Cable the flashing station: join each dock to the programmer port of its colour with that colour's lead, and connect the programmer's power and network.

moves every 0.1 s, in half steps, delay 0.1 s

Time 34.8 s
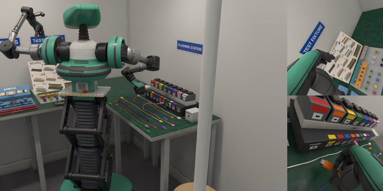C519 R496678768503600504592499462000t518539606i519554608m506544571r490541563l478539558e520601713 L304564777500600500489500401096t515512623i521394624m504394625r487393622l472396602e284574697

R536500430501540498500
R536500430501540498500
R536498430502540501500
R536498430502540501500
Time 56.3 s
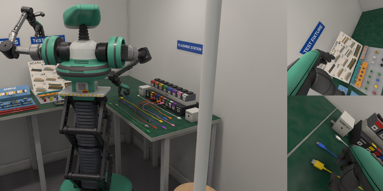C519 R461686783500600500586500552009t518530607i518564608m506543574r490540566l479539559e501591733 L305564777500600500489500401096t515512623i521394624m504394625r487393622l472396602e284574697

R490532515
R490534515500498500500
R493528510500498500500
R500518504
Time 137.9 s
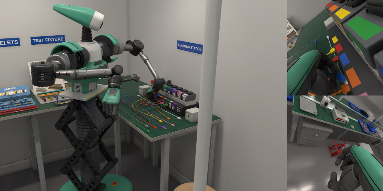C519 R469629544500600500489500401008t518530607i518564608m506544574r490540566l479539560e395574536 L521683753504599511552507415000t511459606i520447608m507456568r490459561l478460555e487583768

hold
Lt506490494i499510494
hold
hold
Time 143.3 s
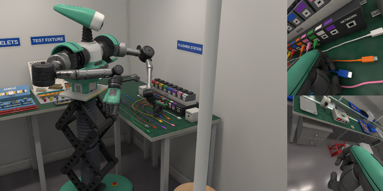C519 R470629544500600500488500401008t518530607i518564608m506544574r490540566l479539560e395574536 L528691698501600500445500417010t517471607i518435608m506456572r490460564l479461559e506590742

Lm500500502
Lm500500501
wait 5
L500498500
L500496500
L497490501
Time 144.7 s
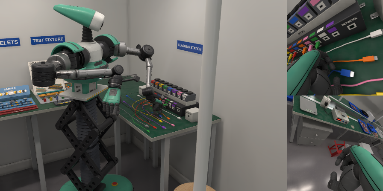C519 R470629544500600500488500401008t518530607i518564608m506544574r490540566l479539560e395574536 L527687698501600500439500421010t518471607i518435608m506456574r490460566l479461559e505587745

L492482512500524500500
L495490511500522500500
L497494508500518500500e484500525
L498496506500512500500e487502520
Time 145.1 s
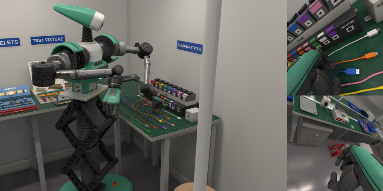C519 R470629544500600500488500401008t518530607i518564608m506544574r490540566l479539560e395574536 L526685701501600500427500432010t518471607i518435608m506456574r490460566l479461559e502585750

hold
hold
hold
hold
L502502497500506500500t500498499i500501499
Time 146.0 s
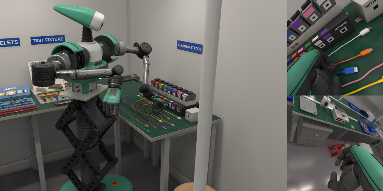C519 R470629544500600500488500401008t518530607i518564608m506544574r490540566l479539560e395574536 L528687700501600500416500445007t518469605i518437607m506457574r490459565l479461559e501585752

L513516491498534499500t500501501e486514515
L510518495498526499500e489510514
L508518495500518500500
L504518498500510500500
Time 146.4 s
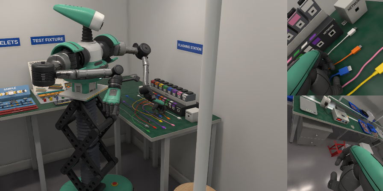C519 R470629544500600500488500401008t518530607i518564608m506544574r490540566l479539560e395574536 L530690698501600500408501462009t518470606i518436607m506456574r490460566l478461559e499587754

L501514498
L500508500
hold
Li500500501
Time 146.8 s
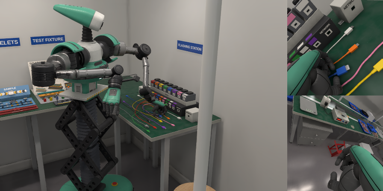C519 R470629544500600500488500401008t518530607i518564608m506544574r490540566l479539560e395574536 L530692698501600499407501464009t518470606i518436607m506456574r490460566l478461559e500588753

hold
Lt500497500i500502501
Lt500495500i500504501
hold
Li501505500
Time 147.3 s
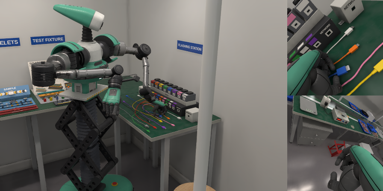C519 R470629544500600500488500401008t518530607i518564608m506544574r490540566l479539560e395574536 L530692698501600499407501463004t518467606i518438608m506456574r490460566l478461559e500588753

Lt500498500i501505500
Li501505500
Lt500498500i500505500
Lt500498500i500505500
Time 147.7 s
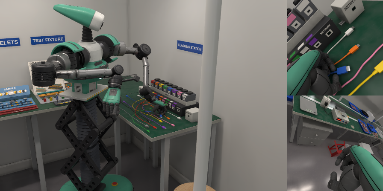C519 R470629544500600500488500401008t518530607i518564608m506544574r490540566l479539560e395574536 L531692698502600499407501463001t518464606i518441608m506456574r490460566l478461559e500588753

Lt500498500i501505500
Lt500497500i501505500
Li501505500
Lt500498500i500505500
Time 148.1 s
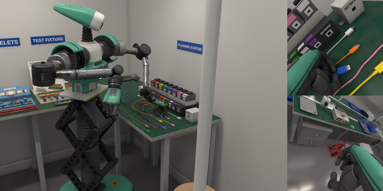C519 R470629544500600500488500401008t518530607i518564608m506544574r490540566l479539560e395574536 L531692698502600499407501463000t518462607i519443608m506456575r490460566l478461559e500588753

Lt500497500i500506500
Lt500496499i500503499
Lt501496497i501505497m500500499r500500499
Li501506497m500500498r500500498l501500499
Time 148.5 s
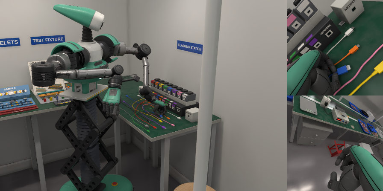C519 R470629544500600500488500401008t518530607i518564608m506544574r490540566l479539560e395574536 L531692698502600499407501463000t518460606i519445608m506456574r490460566l478461559e500588753

hold
Lm500500498r500500498l500500498
Li501505498
hold
hold
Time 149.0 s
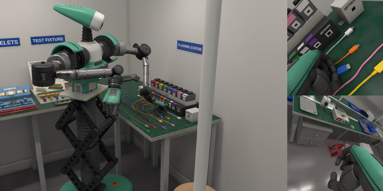C519 R470629544500600500488500401008t518530607i518564608m506544574r490540566l479539560e395574536 L531692698502600499407501463000t518460606i519445608m506456572r490460563l478461557e500588753

L494500498
L494494498500498500500
L497482501500494500500
L500468500500486500500
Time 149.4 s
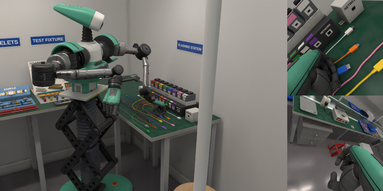C519 R470629544500600500488500401008t518530607i518564608m506544574r490540566l479539560e395574536 L530690698501600499408501462000t518461606i519446608m507456572r490460563l478461557e499588754

L500458500500476500500
L497454501500468500500
L496456507499464497500
L494462513499460497500
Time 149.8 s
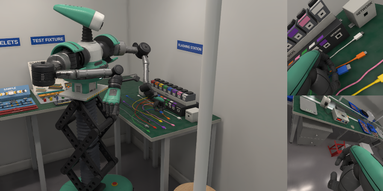C519 R470629544500600500488500401008t518530607i518564608m506544574r490540566l479539560e395574536 L529682699502600499417501444000t518461606i519446608m506456572r490460563l478461557e499586755

L489474524501458498500
L483486534500458500500
L478494541498460499500
L478496545498460499500
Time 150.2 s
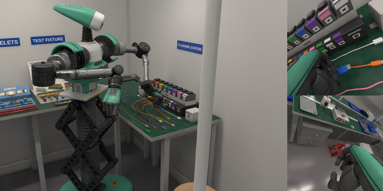C519 R470629544500600500488500401008t518530607i518564608m506544574r490540566l479539560e395574536 L527678705504600499437501423000t518461606i519446608m506456572r490460563l478461557e498585757

L477498547501460498500
L475498546501458498500
L476498544500458500500
L478498545498458499500
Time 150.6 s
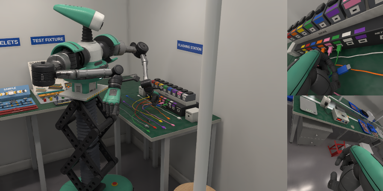C519 R470629544500600500488500401008t518530607i518564608m506544574r490540566l479539560e395574536 L522678714505600500462501408000t518461606i519446608m506456572r490460563l478461557e494586761

L477500547498460499500
L475500546501460498500
L475498546501458498500
L477498547501458498500
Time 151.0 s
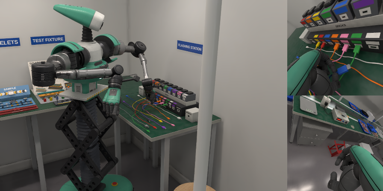C519 R470629544500600500488500401008t518530607i518564608m506544574r490540566l479539560e395574536 L517678724506600501490501401000t518461606i519446608m506456572r490460563l478461557e490585765

L478498545498460499500
L478498545498460499500
L477498547498458499500
L477498547500458500500
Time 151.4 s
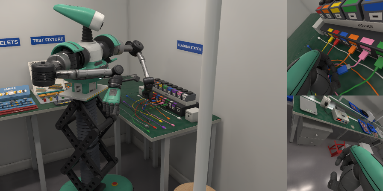C519 R470629544500600500488500401008t518530607i518564608m506544574r490540566l479539560e395574536 L512677735507600501523500403000t518461606i519446608m506456572r490460563l478461557e484584770

L478498545500460500500
L482500543501462498500
L490506541501468498500
L503514540500474500500
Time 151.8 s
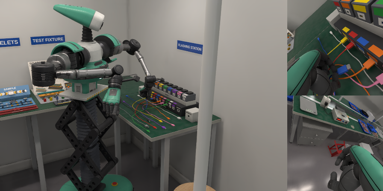C519 R470629544500600500488500401008t518530607i518564608m506544574r490540566l479539560e395574536 L509678742507600503544500410000t518461606i519446608m506456572r490460563l478461557e479582774

L516522534498484499500
L527526529500492500500
L526522519500498500500
L520516510
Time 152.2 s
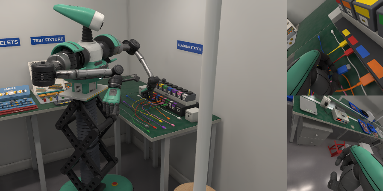C519 R470629544500600500488500401008t518530607i518564608m506544574r490540566l479539560e395574536 L514683748507600503551499414000t518461606i519446608m506456572r490460563l478461557e480583773

L511508505
hold
hold
hold
L502500501502492504500
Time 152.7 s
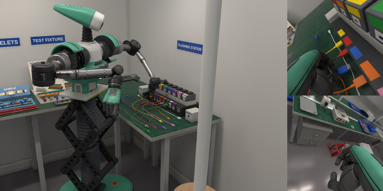C519 R470629544500600500488500401008t518530607i518564608m506544574r490540566l479539560e395574536 L515684749507600503551499414000t518461606i519446608m506456572r490460563l478461557e481583773

L507500504505486508500e521500485
L511500505505484508500
L513500506504488505500
L510502507502494504500
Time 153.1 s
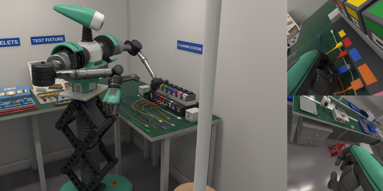C519 R470629544500600500488500401008t518530607i518564608m506544574r490540566l479539560e395574536 L516684750502600506558503419000t518461606i519446608m506456572r490460563l478461557e485583770

L509500508
L508498505
L508498505
L509500504
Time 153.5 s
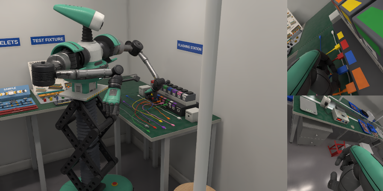C519 R470629544500600500488500401008t518530607i518564608m506544574r490540566l479539560e395574536 L518684751501600507559505420000t518461606i519446608m507456572r490460563l478461557e485584769

L508500503
hold
L505500503t501495498i501505497m500500499r500499499
hold
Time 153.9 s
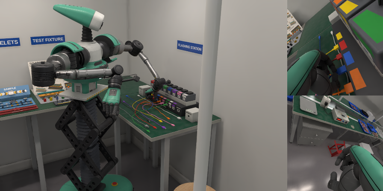C519 R470629544500600500488500401008t518530607i518564608m506544574r490540566l479539560e395574536 L519684751501600507559505420000t517461606i519446608m507456571r490460563l478461557e486584769

Lt501493497i501507497m500500498l501499499
Li501507496r500500499
Lt502492496i502508496
L505498503t502491495i502508495l500500499
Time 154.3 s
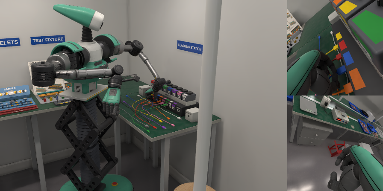C519 R470629544500600500488500401008t518530607i518564608m506544574r490540566l479539560e395574536 L519684752501600507559505420000t517460606i519446608m507456570r490459562l479460556e486584769

L507498504i501509494m500500499r500500499
L508500505t502490494i500510494
hold
Lt503489494i502511493m500500499l500500499
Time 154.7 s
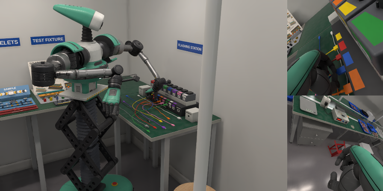C519 R470629544500600500488500401008t518530607i518564608m506544574r490540566l479539560e395574536 L519684752501600507559505420000t517460606i521446608m507456569r490459561l479460556e486584769

hold
Lt502488493i500512492r500499499
Lt503487492i501513492m500500499
L508498503
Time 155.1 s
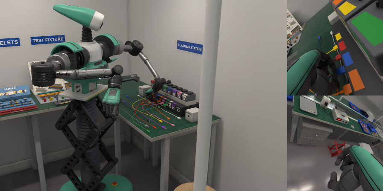C519 R470629544500600500488500401008t518530607i518564608m506544574r490540566l479539560e395574536 L519684752501600507559505420000t516460606i519446608m507456568r490458561l478460555e486584769

L511498505t504486491i503514490r499500499l500499499
L515500507
L518500509t504485490i503515489m500500499
L516500508
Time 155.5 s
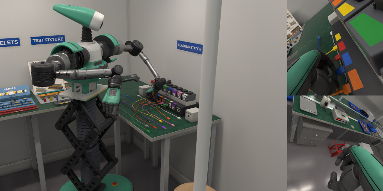C519 R469629544500600500488500401008t518530607i518564608m506544574r490540566l479539560e395574536 L520684752501600507559505419000t515460606i519446609m507456567r490458560l478459554e486584769

L516500508t505484490i504516489r500500499
hold
Lt505483489i504517488m500499499l501500499
Lt505482488i504518487
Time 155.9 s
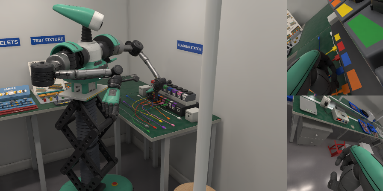C519 R469629544500600500488500401008t518530607i518564608m506544574r490540566l479539560e395574536 L520684752501600507559505420000t515459606i519446609m507455566r490458559l479459553e486584768

hold
Lt505481487i504519486m500500499r500499499
L518500509
L520500510t506480486i505520485r500499499l500500499
hold
L521502509t507479485i505521484m500500499r500500499
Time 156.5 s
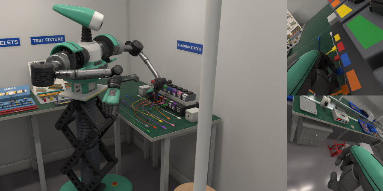C519 R469629544500600500488500401008t518530607i518564608m506544574r490540566l479539560e395574536 L521684753501600507559505420000t514459606i519446609m507455565r490457558l478459552e486584768

L515502507
Lt506478484i505522483r500500499l500499499
hold
Lt507477483i506523482m500500499
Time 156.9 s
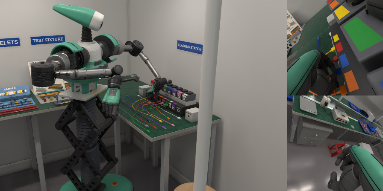C519 R469629544500600500488500401008t518530607i518564608m506544574r490540566l479539560e395574536 L521684753501600507559505420000t514459607i519446609m507455563r490457557l478458551e486584768

Li506523481
Lt506484488i504517487m500500502r500500502l500501501
L511500505t504499498i501503495m500501507r500501504l501501502
L509500504t503509501i499493499m500501508r500502508l501502507
L508500503t503511501i499491499m499500505
L504500500t503512502i499491499r500501505
